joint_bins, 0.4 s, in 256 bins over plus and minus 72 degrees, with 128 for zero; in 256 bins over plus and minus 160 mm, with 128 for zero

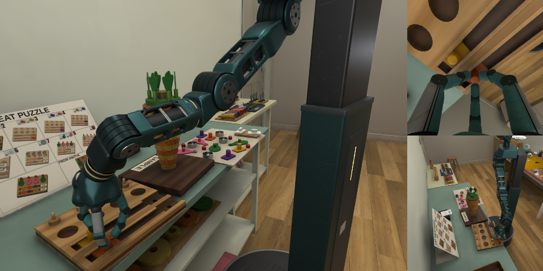R joints -91 51 35 -38 -70 -109, 132 581 817, 0 0 -100, -88 -48 0, 21, tips 0 -19 152, 15 9 152, -17 10 152. Torso joints 651. Base. Camera -354 741 1185, 69 -66 -30, -70 -72 -3

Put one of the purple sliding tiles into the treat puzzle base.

130 107 185 132 97 109 63 128 124 128 132 131 128 125 129 128 128 128 128 128
